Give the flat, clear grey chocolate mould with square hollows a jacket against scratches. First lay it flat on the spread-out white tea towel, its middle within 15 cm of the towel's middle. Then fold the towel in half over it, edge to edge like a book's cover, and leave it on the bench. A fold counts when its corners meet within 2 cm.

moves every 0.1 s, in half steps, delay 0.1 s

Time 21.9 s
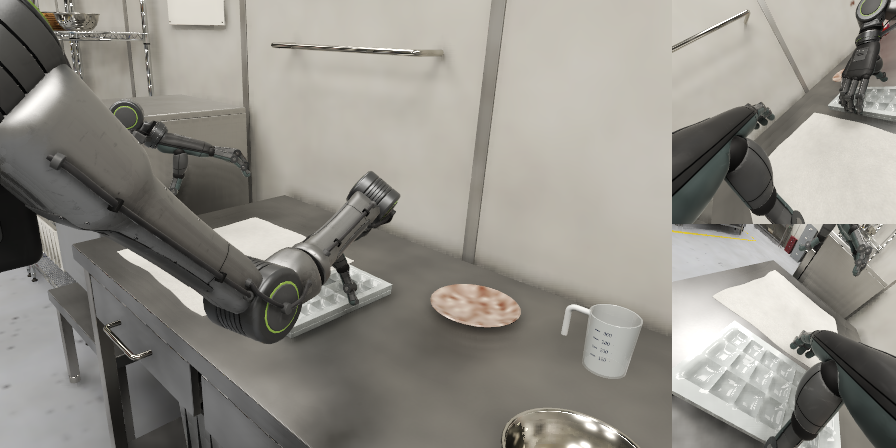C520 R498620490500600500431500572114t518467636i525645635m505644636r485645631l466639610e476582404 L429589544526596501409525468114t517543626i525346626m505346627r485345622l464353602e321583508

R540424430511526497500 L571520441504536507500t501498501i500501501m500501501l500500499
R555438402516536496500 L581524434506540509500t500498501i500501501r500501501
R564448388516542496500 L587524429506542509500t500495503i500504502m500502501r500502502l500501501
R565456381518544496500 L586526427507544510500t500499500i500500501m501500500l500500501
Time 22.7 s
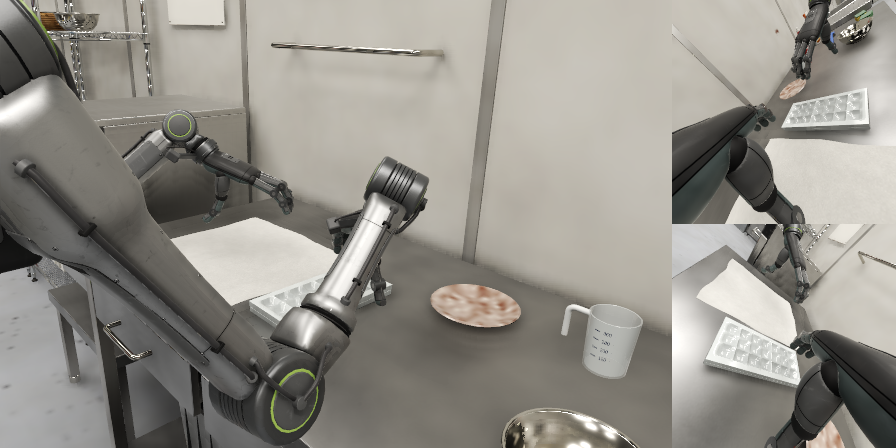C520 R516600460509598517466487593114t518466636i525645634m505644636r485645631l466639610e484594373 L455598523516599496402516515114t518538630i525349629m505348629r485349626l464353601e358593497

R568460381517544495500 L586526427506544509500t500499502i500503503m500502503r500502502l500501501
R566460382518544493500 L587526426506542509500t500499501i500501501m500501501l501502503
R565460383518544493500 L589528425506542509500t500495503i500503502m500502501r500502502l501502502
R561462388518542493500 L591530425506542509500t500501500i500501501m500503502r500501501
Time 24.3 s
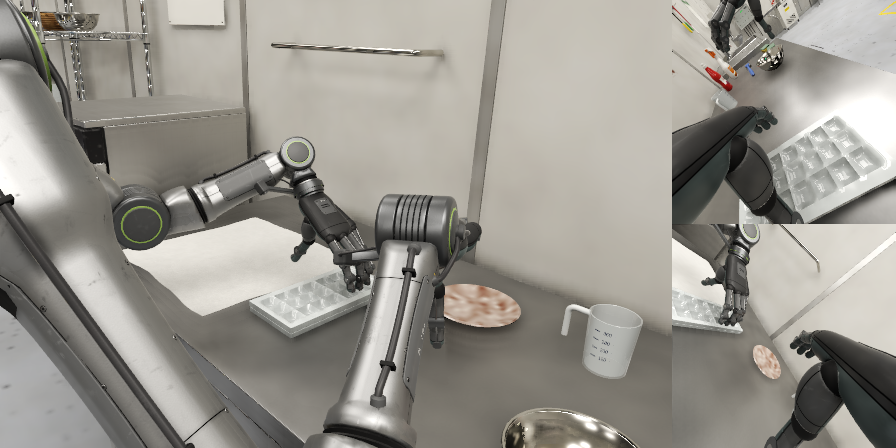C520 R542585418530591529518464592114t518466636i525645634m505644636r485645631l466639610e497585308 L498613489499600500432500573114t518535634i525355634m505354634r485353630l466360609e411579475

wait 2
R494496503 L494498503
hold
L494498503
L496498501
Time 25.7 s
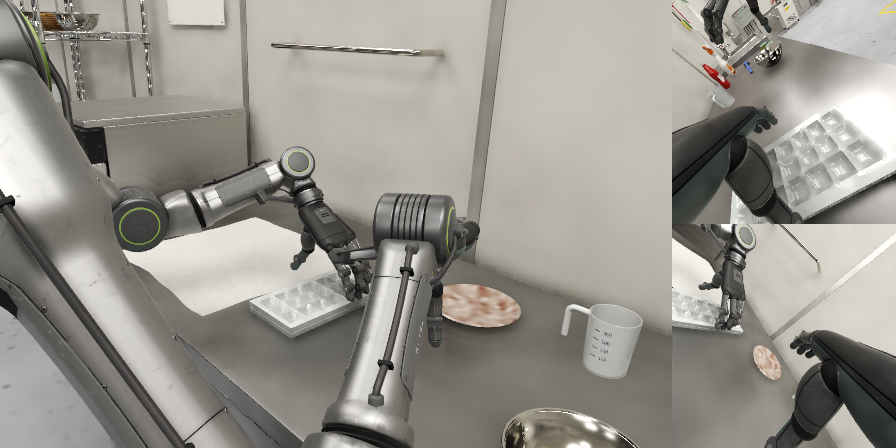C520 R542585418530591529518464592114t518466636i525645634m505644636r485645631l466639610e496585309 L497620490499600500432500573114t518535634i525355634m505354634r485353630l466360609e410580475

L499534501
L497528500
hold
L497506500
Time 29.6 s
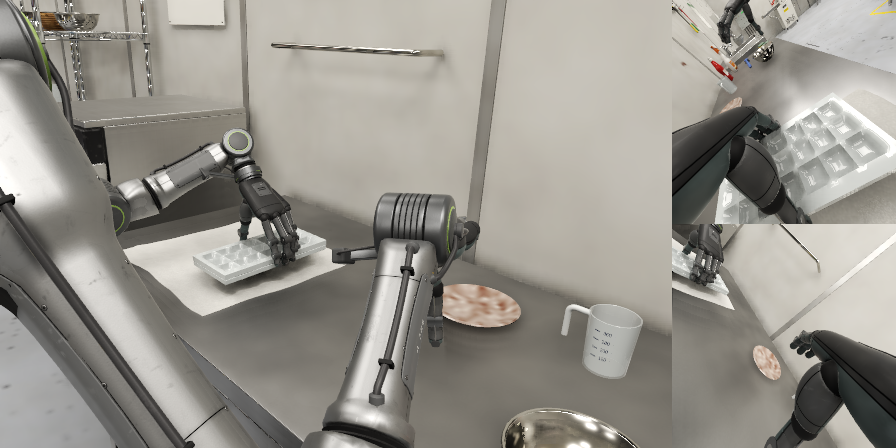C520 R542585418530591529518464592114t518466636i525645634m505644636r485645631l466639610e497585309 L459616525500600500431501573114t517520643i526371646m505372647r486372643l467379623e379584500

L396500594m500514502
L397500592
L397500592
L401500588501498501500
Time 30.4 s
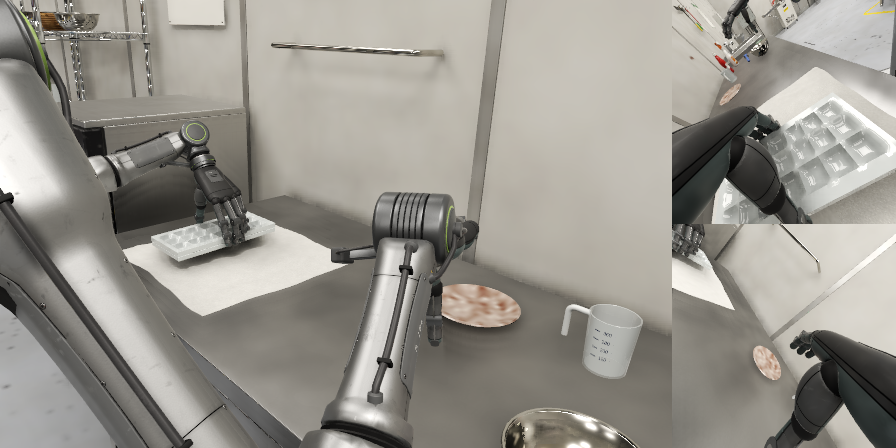C520 R542585418530591529518464592114t518466636i525645634m505644636r485645631l466639610e496585309 L426618556500600500431501572114t518520643i526371646m505373647r486373643l467379623e354575519

L480532517
L493532504
L497528500t500479504i499522505m500511501r500507502
L499518496t499494502i500507503m500504501r500502501
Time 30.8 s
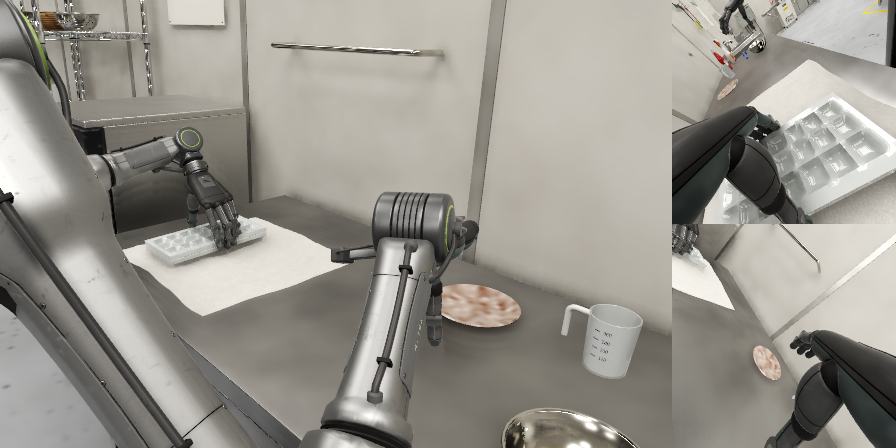C520 R542585418530591529518464592114t518466636i525645634m505644636r485645631l466639610e496585309 L421623560500600500431500572114t518520643i526371646m505373647r486373643l467379623e353574520

Lt499500500i500499500m500499500r500499500
Lt498501499r500499499l500499500
Li500501500m500499499r500499499l500499499
Lt499500500i500501500m500499499r500499499l500498499
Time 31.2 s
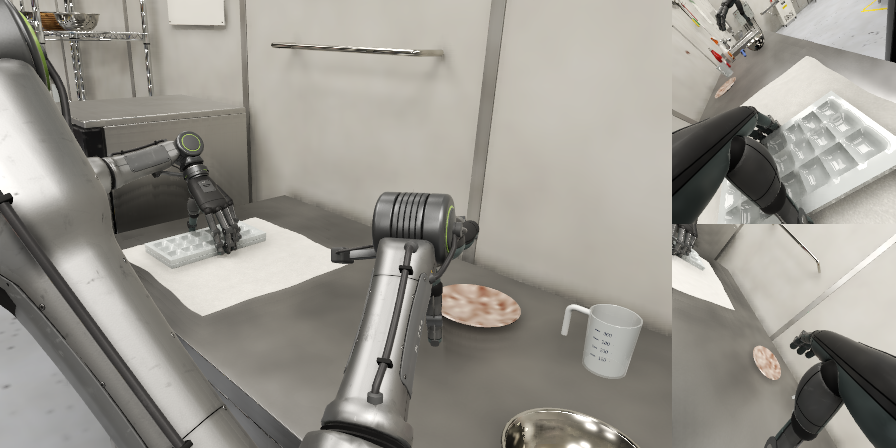C520 R542585418530591529518464592114t518466636i525645634m505644636r485645631l466639610e496585309 L421626560500600500431499572114t519523642i525368645m505371647r485372643l467379623e353575519

Lt498502498i500499498m500497497r500497498l500495497
Lt499505496i500493494m500492495r500491494l500492495
L499498499t500509493i500489491m500489493r500488492l500489492
Lt499508495m500490493l499484488
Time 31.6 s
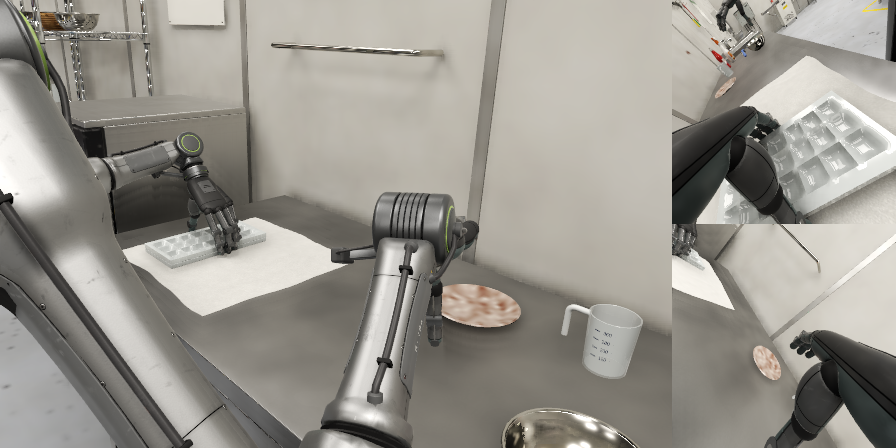C520 R542585418530591529518464592114t518466636i525645634m505644636r485645631l466639610e496585309 L421626560500600500430500572114t517526640i525367643m505368644r485368640l467376622e353575519

Lt500503499i500495497r500494496
Lt501500500
hold
hold
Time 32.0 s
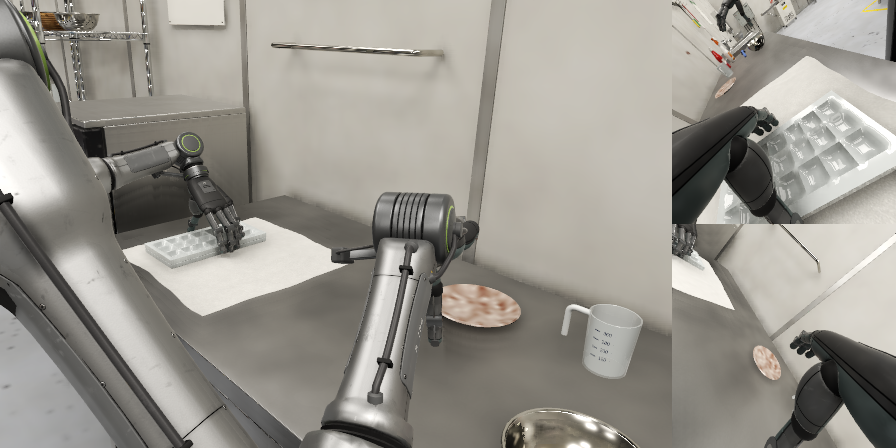C520 R542585418530591529518464592114t518466636i525645634m505644636r485645631l466639610e496585309 L421626560500600500431500572114t518532636i525357636m505358637r485357633l467362611e353575519

hold
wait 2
L500498497
hold
hold
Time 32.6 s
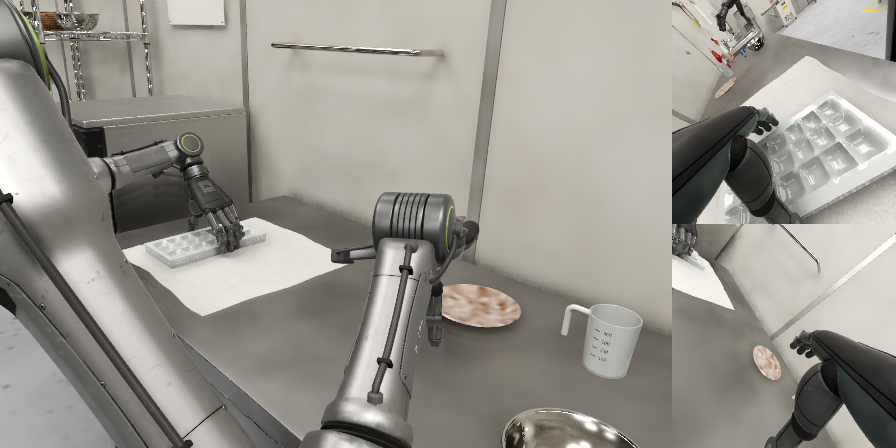C520 R542585418530591529518464592114t518466636i525645634m505644636r485645631l466639610e496585309 L421626560500600500431500572114t518532636i525357636m505358637r485357633l467361611e353575519

L499482499
L499462496t500498501i500501501m500501501r500501500l500499499
L499438493t500497502i500503501m500501500
L500428483t500499501m500500501r500501501l500502502
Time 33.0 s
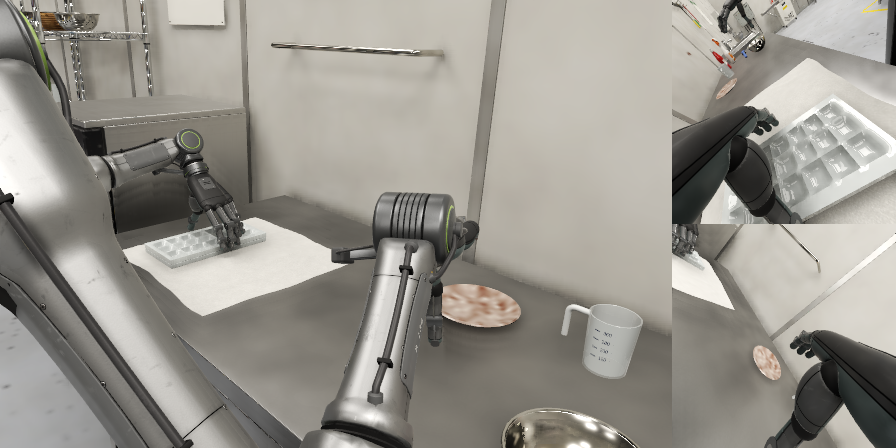C520 R542585418530591529518464592114t518466636i525645634m505644636r485645631l466639610e496585309 L421622560500600500431500572114t518531636i525358637m505358637r485358633l467361611e353574519

L505440456501500496500t500496502i500505503m500503503r500504503l500504504
L509460429503500494500t500494503i500505504m500506505r500505504l500505504
L514484408504500493500t500491505i500507506r500505504l500506504
L515498401504500493500t500491506i500504503m500506504r500505504l500506504
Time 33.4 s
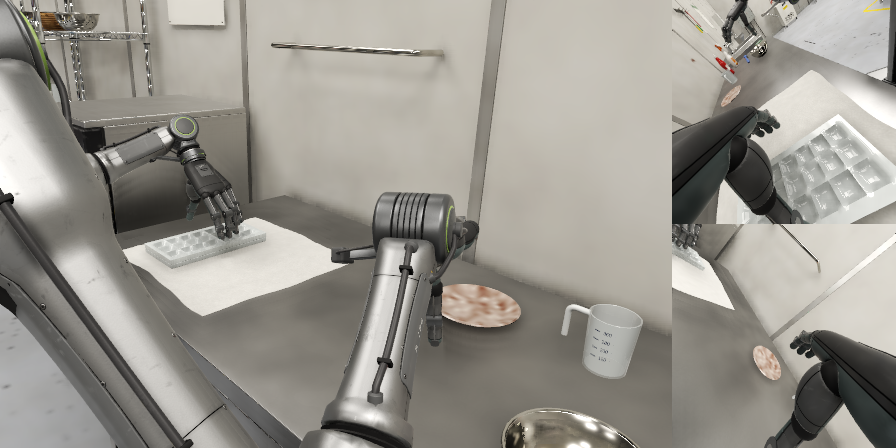C520 R542585418530591529518464592114t518466636i525645634m505644636r485645631l466639610e496585309 L423613553502600502431500572114t517526639i525364641m505363641r485362637l467367615e349576519

L517506400504500493500i500505503m500507504r500507505l500505504
L514508400503500492500t500496503i500506504m500509506r500509505l500506505
L515508401503500492500t500494503i500509505m500510505r500510505l500507505
L514506400503500492500t500493503i500510505m500511503r500510503l500508505
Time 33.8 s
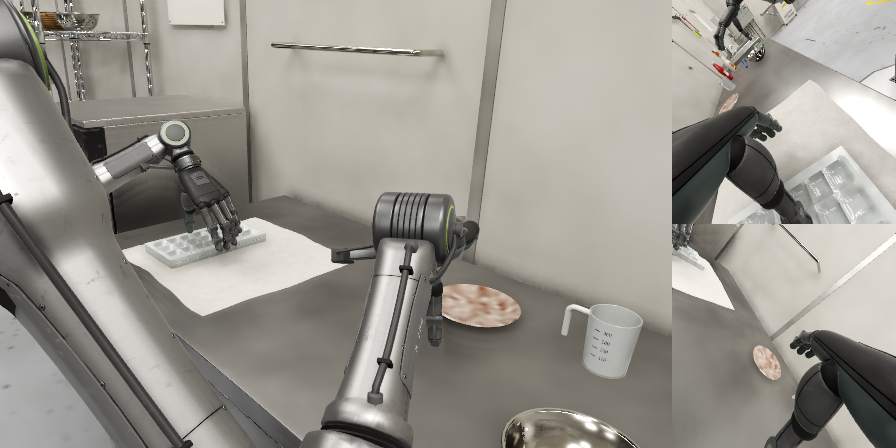C520 R542585418530591529518464592114t518466636i525645634m505644636r485645631l466639610e496585309 L426614536506600505430500572114t517518645i525370646m505372648r485371643l467374621e345585509

L517508400504500493500t501491503i500511503m500511501r500511501l500508504
L514508400504500493500t501490502i500510501m500510500r500506500l500507504
L515508401504500493500t500489501i500509500m500505500r500506500l500507503
L515506401503500492500t500490500i500509500m500505500r500506500l500501501
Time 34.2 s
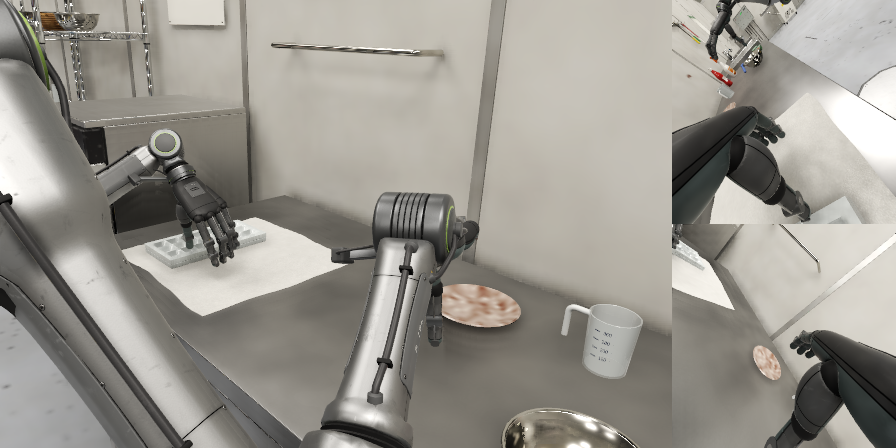C520 R542585418530591529518464592114t518466636i525645634m505644636r485645631l466639610e497585309 L429616519510599508430501572102t518506649i525385650m505386649r486383645l467384626e345594497

L515506401503500492500t500491499i500509500m500505500r500509500l500501501
L515506401503500492500t500491500i500504500m500506500r500510500l501503501
L514508400504502493500t500491500i500504500m500507500r500510500l501507503
L514508403504500493500t500496500i500505500m500509500r500505500l500508502
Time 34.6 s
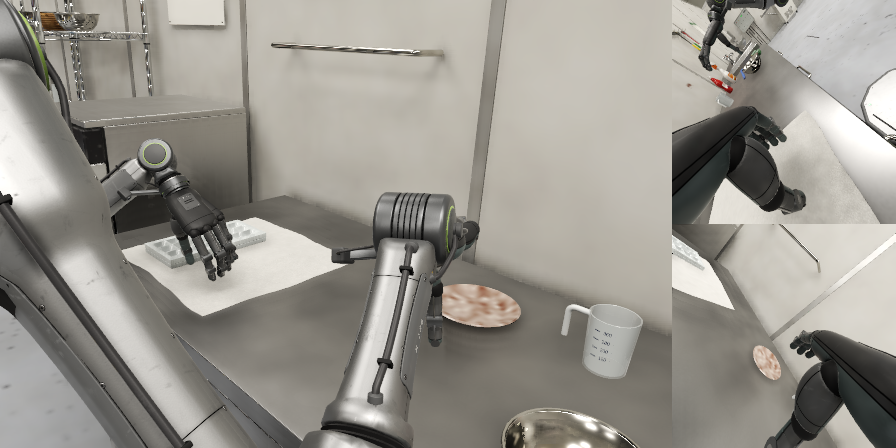C520 R542585418530591529518464592114t518466636i525645634m505644636r485645631l466639610e497585309 L432617503515598511430502572083t518493648i525394650m505392649r486394645l468390629e348603481

L514506408504500493500t500495500i500508500m500510500r500505500l499507501
L512506418503500494500t500493500i500509500m500511500r499505500l500509500
L509504435501500496500t500492500i500504500m500505500r499505500l500504500
L505504453503500497500t500498500i500504500m500504500r500505500l500504500
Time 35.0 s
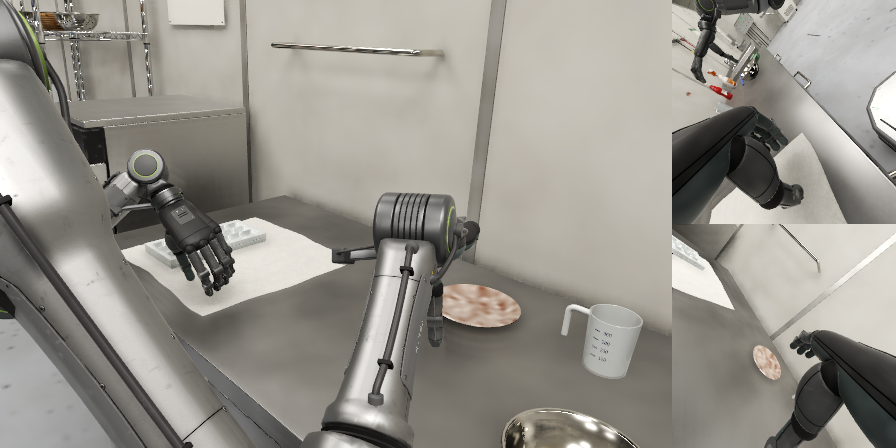C520 R542585418530591529518464592114t518466636i525645634m505644636r485645631l466639610e497585309 L435618487519597514430503572064t518485648i525404650m505405649r485401645l467401630e353609462

L502500473t500498500i500503500r500505500l500503500
Lt500495499i500504499m500503499
Lt501484498i500509499m500505499
Lt500499500i500501500m499500500
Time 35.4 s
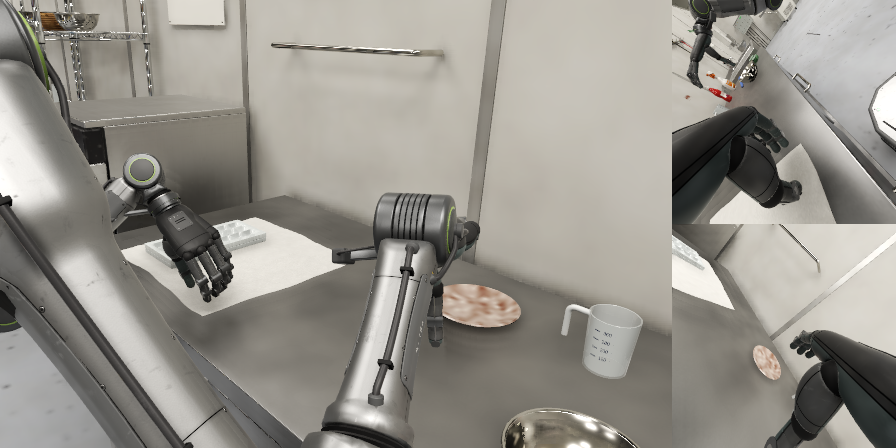C520 R542585418530591529518464592114t518466636i525645634m505644636r485645631l466639610e496585309 L436619483519597515430503572054t518480648i525408649m505408649r485407645l467404630e356610452

Li500498500
hold
Lm500499500
L497500500
Lt500501500
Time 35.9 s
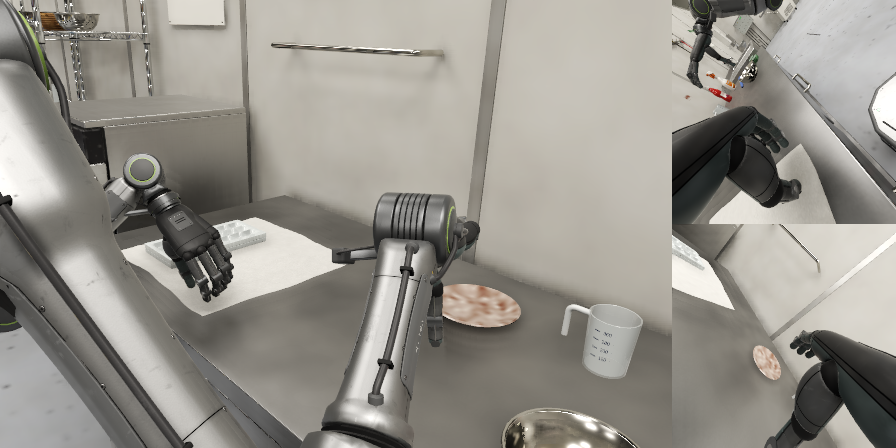C520 R542585418530591529518464592114t518466636i525645634m505644636r485645631l466639610e497585309 L436619483519597515430503572055t518480648i525408649m504407649r485407645l467405630e356610452

hold
L497500500
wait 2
L499510501
L499518501
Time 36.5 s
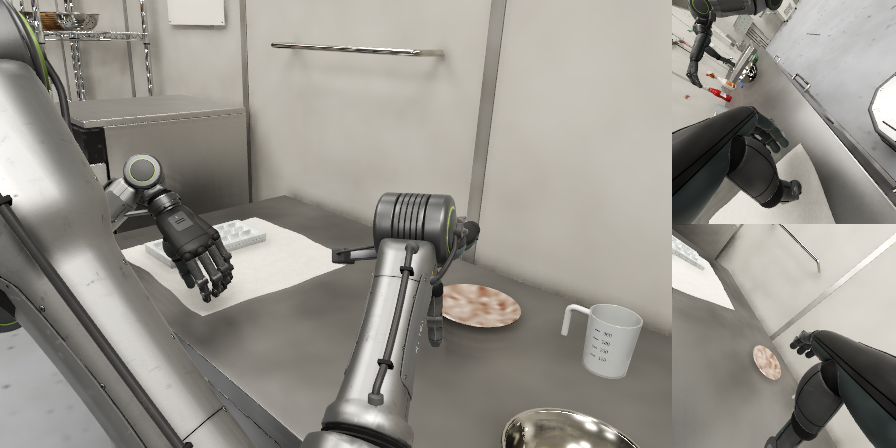C520 R542585418530591529518464592114t518466636i525645634m505644636r485645631l466639610e497585309 L436619483519597515430503572056t518481648i525408649m504407649r485407645l467405630e356610452

L499528501
L499528501
L499526501
L497522500
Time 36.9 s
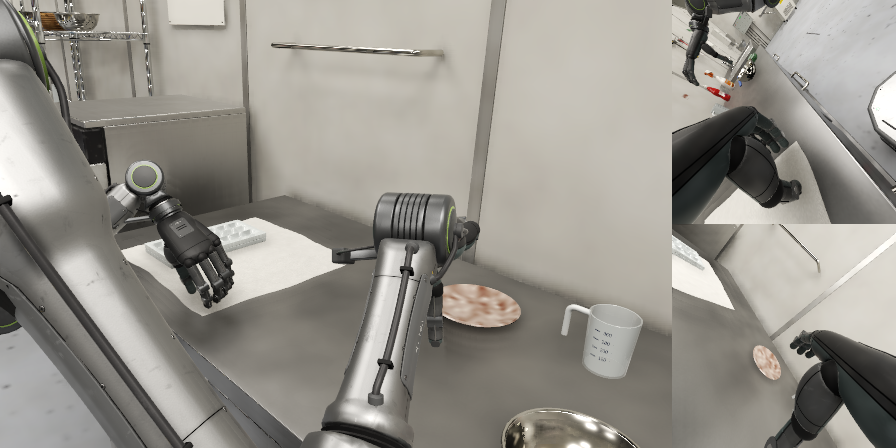C520 R542585418530591529518464592114t518466636i525645634m505644636r485645631l466639610e497585309 L436623483519597515430503572056t518481648i525408649m504407649r485407645l467405630e355610451

L497514500
hold
hold
hold
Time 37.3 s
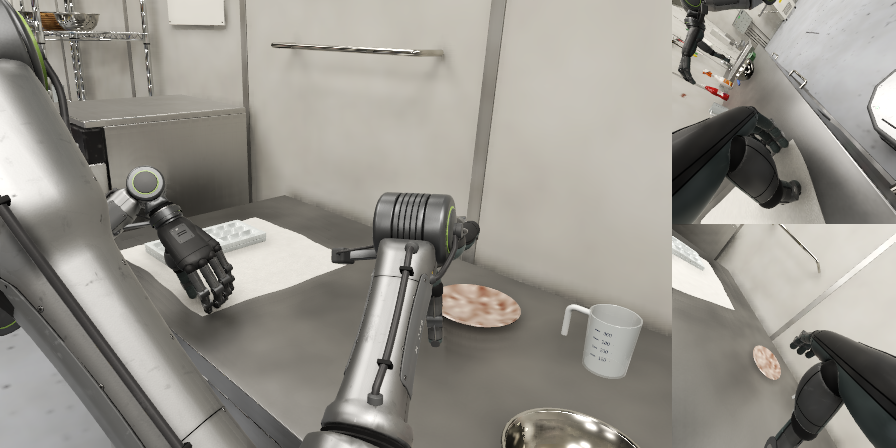C520 R542585418530591529518464592114t518466636i525645634m505644636r485645631l466639610e496585309 L436625483519597515430503572056t517481648i525408649m504407649r485407645l467405630e355610449

L497506503t501498500i500501500m500502500r500502500l500501500
Lt501495500i500504500m500505500r500505500l500504500
Ll500504500
Li500504500m500505500r500505500l500505500
Lt501495500i500504500m500505500r500505500l500505500
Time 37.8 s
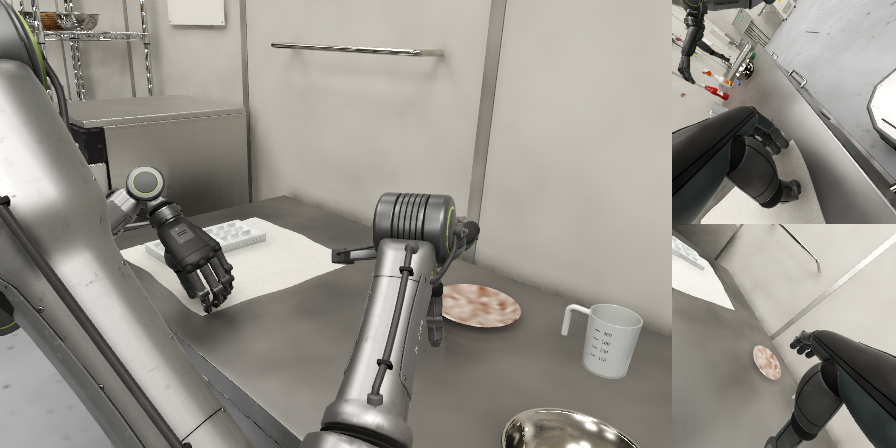C520 R542585418530591529518464592114t518466636i525645634m505644636r485645631l466639610e496585309 L436625483519597515430502572052t517480648i525410649m504411649r485411645l467408630e355611450

Lm500505500r500505500l500505500
Lt501495500i500504500m500505500r500505500l500505500
L497508500t501494500i500504500m500505500r500505500l500505500
Lm500505500r500505500l500505500
